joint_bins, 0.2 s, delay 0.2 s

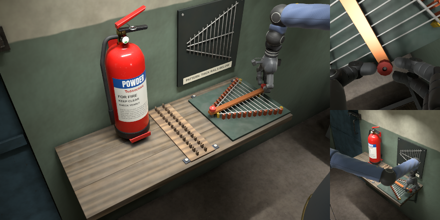R joints 119 106 -131 79 -75 -5 133, 339 -978 58, 0 0 -100, 38 -92 0, 30, tips 0 -27 158, 15 26 160, -15 26 160. Torso joints 732. Base. Camera 289 333 925, 31 -71 -63, -92 -39 -2

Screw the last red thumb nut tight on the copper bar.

114 126 136 131 133 132 58 51 128 128 128 128 128 128 128 128 128 127 128 128 128
